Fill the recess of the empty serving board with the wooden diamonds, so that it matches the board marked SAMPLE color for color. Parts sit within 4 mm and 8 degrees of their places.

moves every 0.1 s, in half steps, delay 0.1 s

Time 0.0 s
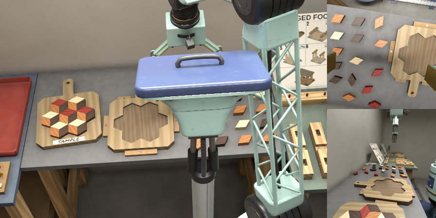C550 R500804539500600500400500497176e541655449

hold
B500497500
B500488500
B500476500
B500465500
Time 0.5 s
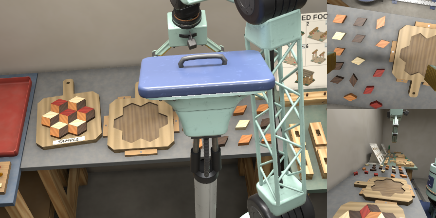C550 R503804539500600500400500497176e543655449

B500455500
B500447500
B500442500
B500439500
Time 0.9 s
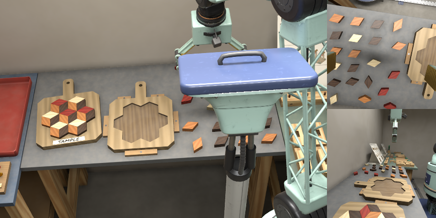C550 R524804539500600500400500497176e561655450

B500439500
B500441500
B500445500
B500452500
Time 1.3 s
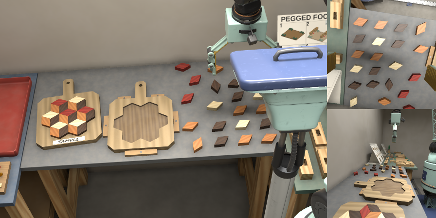C550 R553804540500600500400500497176e594655451

B500460500
B500471500
B500482500
hold
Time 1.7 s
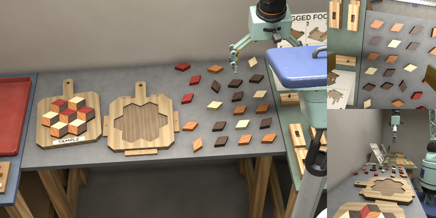C550 R566804541499600500400499497176e607655451

hold
hold
hold
hold
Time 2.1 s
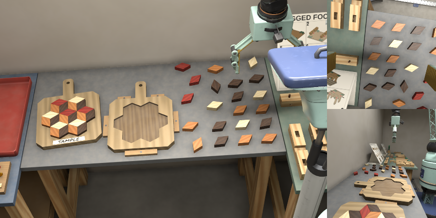C550 R566804541500600500400500497176e607655451

R497502499500500500460
R482512497500500500460
R461524494500498500460
R442538492500498500460
R433544488500498500460
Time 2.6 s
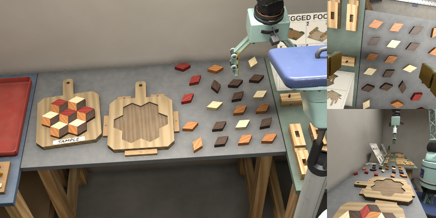C550 R561807540500600500400500496145e603656454

R423550487500496500460
R416554487501496502460
R414554488499498503460
R417552484500498504460
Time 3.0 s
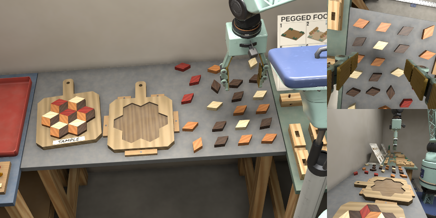C550 R544819537502600500400502494087e591660462

R418552486500496504466
R425548486
R438540492
R454530491
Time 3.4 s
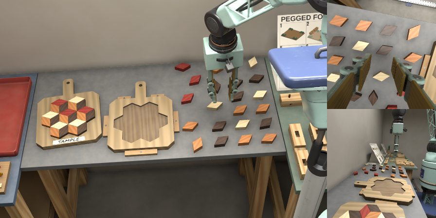C550 R529828535502600500400502492046e582664466

R475516494500498504500
hold
hold
hold
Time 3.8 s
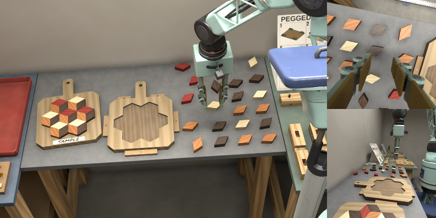C550 R522832533501600500400501492046e577666468

R492516491
R482532479
R472546468
R471552462
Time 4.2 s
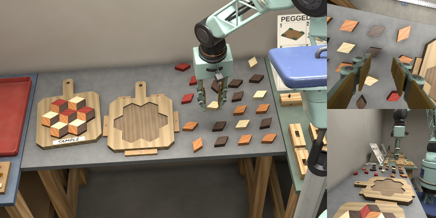C550 R520837530501600500400501492046e573668469

R466560458
R464566454499502503500
R466564453
R468560457
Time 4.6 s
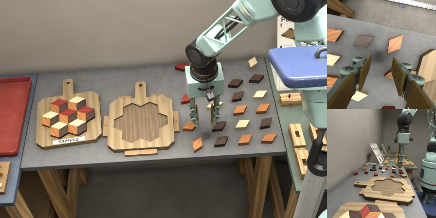C550 R513850521501600501400501492046e563673471

R473548465
R479534475
R489518486
R497506495498500501500
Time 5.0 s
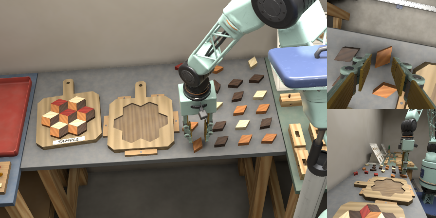C550 R507860514500600501400500492046e556676471

hold
hold
R501516502
R501530502
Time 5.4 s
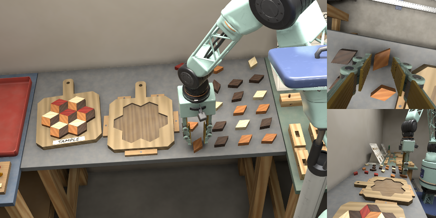C550 R507860514500600500400500492046e555677472

R500530500
R500516500
R500508500
hold
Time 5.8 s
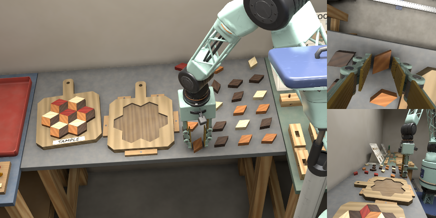C550 R507866514500600500400500492046e553680475

hold
R500500500500500500479
hold
hold
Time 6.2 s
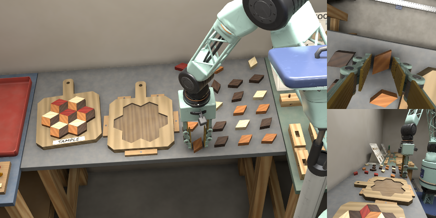C550 R507866514500600500400500492044e553680475

hold
hold
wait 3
R500476500
R496454500500496500500
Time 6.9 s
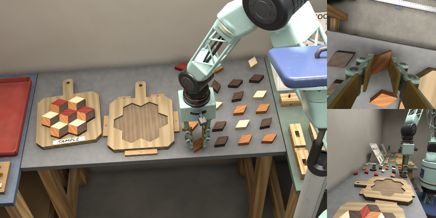C550 R507866514500600500400500492033e553680475

R474446504500484500500
R450458511500472500500
R430470513499466498500
R420480513500464500500
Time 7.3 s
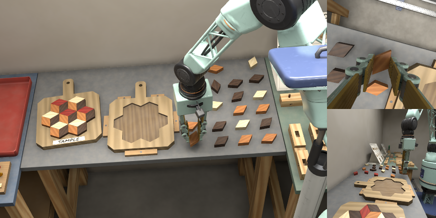C550 R500855515500600500402500478033e554677470

R414492514501464502500
R413498515499464503500
R413502515499464503500
R414502517500466504500
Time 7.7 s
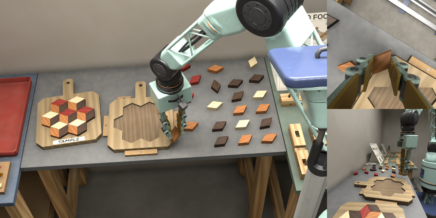C550 R485853518501600500410501456033e547681471

R413500515500466504500
R414500517500464504500
R415504516502464503500
R414506514502466503500
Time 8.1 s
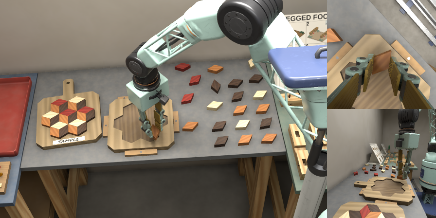C550 R464853522501600499427500431033e534691473

R417510515502466503500
R426512514500466504500
R440512510500472504500
R455512507500480504500
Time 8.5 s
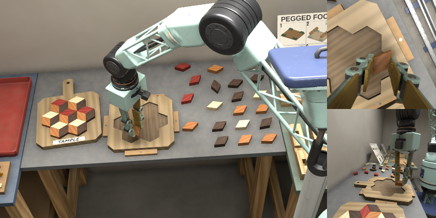C550 R449855524502600499445500417033e526698475

R476508503502490503500
R492502503
hold
hold
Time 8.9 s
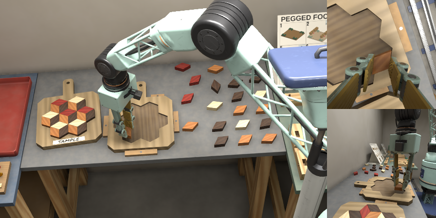C550 R442856525500600500453500412033e523701475

R502508499
R502516499
R500524500
R500526500
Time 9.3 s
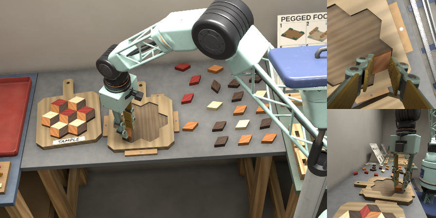C550 R443858525500600500453500412033e522702476

R497520495
R495512492500500500513
R496504493
hold
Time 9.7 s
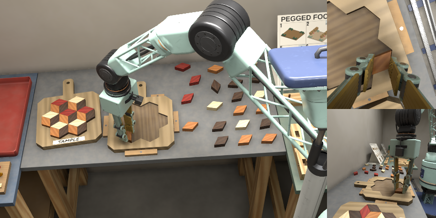C550 R442862524500600500453500412036e521704476

hold
hold
hold
R508482505
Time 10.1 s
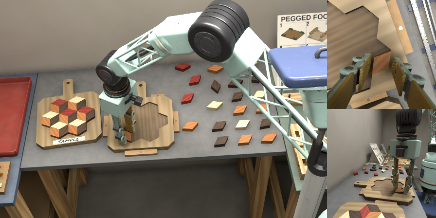C550 R442862524500600500453500412047e521704476

R517464513
R542462528498504501500
R563476543497508499500
R578488555499512498500
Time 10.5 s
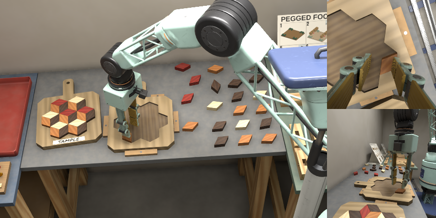C550 R450856530499600500450500413047e528698478

R582494559500512500500
R587500563500512500500
R589498562501512497500
R586500561501512497500
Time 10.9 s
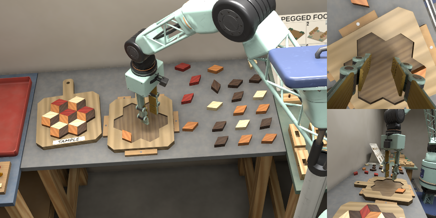C550 R466855541498600499443499418047e536695483

R586500561501512497500
R587500563501512497500
R586500561501510497500
R588500560502510496500
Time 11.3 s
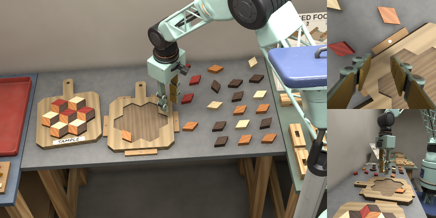C550 R485855555498600499436498423047e546692491

R586502561502512496500
R586502561501512497500
R586500561501512497500
R586500561501512497500
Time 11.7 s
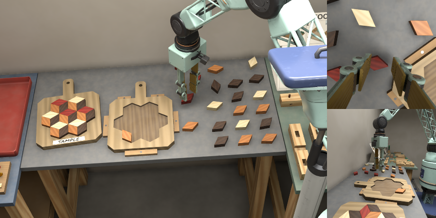C550 R506855570499600499429498430047e559691501

R585504560502512496500
R581514557502510496500
R574520553503510498500
R560522542502510499500
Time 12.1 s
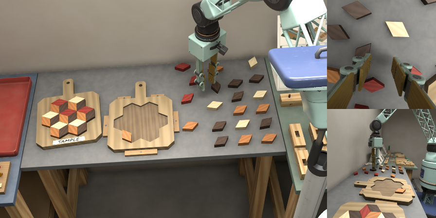C550 R523857583499600499423499436047e568693508

R544520529
R522512517502504496500
R506504506502502496500
hold
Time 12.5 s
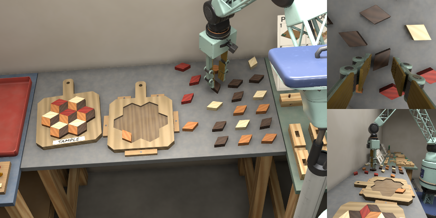C550 R529860587499600499421499438047e571694512

hold
hold
hold
R497500499
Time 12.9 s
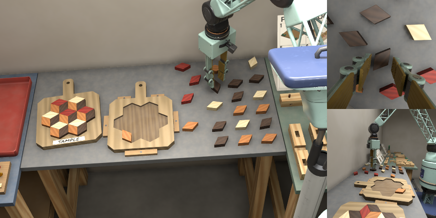C550 R529860587500600500421500438047e570694512

hold
hold
hold
R500516500500498500500
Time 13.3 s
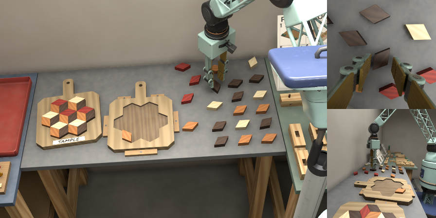C550 R529860587500600500421500438047e570694512

R500530500
R500530500
R500518500
R500508500
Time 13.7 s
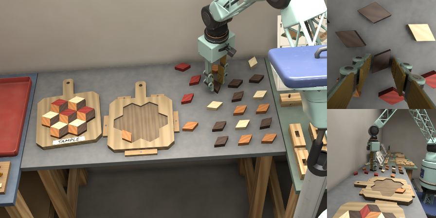C550 R529865587500600500422500438047e569697514

hold
hold
R500500500500500500478
hold
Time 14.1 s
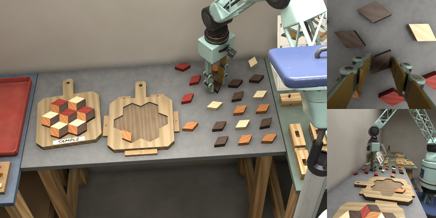C550 R529866587500600500422500438045e569697514

hold
hold
hold
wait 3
R500476500
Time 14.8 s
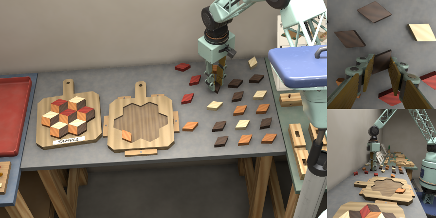C550 R529866587500600500422500438033e569697514

R495452496
R474442478500510500500
R450454458500522500500
R431470440499526498500
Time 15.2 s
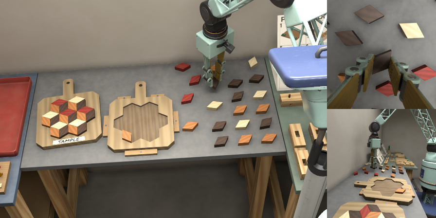C550 R524855582500600500417500444033e569691507

R419484433500526500500
R417496432498526501500
R417496432497524502500
R416500430497526502500
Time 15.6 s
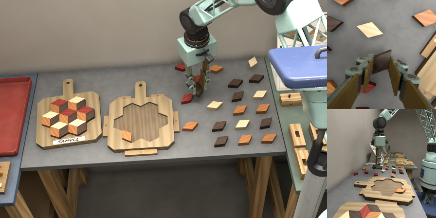C550 R506853567501600501408501461033e559689497

R417500429497526502500
R417502429499526503500
R418502431498526504500
R420506434498524504500
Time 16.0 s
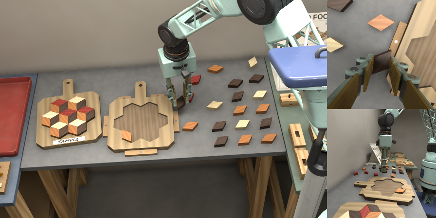C550 R488853552501600501402501481033e549689489

R426512440497524502500
R440514450498520501500
R458512463499514503500
R478508481498508504500
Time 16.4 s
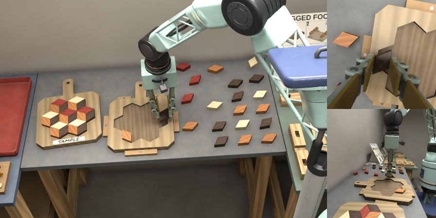C550 R475856541501600501400501496033e541692484

hold
R501500502
hold
hold
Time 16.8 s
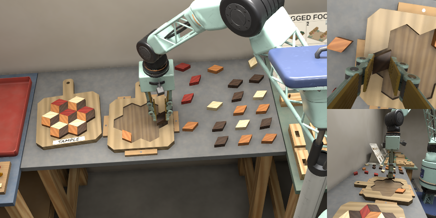C550 R474856540500600499400500497033e541692484

hold
hold
R501502502
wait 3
R500506500
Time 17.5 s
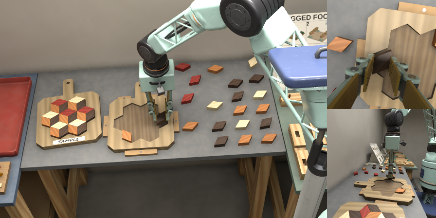C550 R475856540500600499400500497033e541692484

R500516500
R500524500
R500526500
R504520500
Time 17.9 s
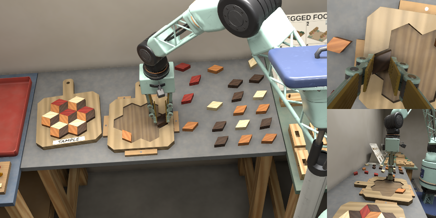C550 R475861540500600499400500497033e539694486

R509510499501500502513
R509502499
hold
hold
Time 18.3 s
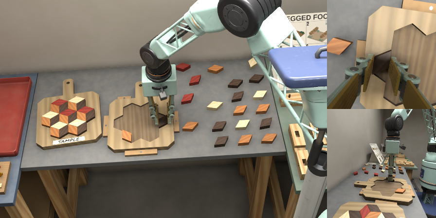C550 R476862540499600500400499497044e540694486

hold
hold
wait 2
R505482508
R515464519501502497500
